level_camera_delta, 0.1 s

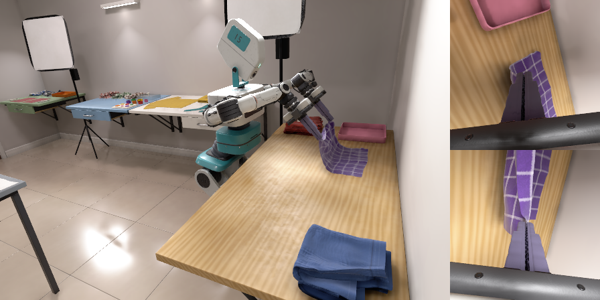R 379 440 1150, 58 76 -30, 67 -65 -35, 2. L 512 439 1390, 57 75 -33, 57 -65 -51, 2. Base. Camera 1369, -3 38 92, 100 8 0

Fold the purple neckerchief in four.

R482519510501500503499 L483520510502500504501 B500500500
